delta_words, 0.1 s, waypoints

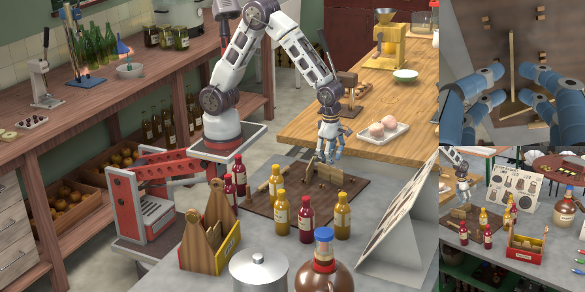R 327 996 1854, 0 100 0, -73 0 -69, 15, tips 18 -16 147, 18 16 147, -18 16 146, -18 -16 146. Base. Camera 1110, -4 44 90, 100 8 0

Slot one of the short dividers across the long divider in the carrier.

R down 12 away 1 open 1i500500500m500499500r500500500 B500500500
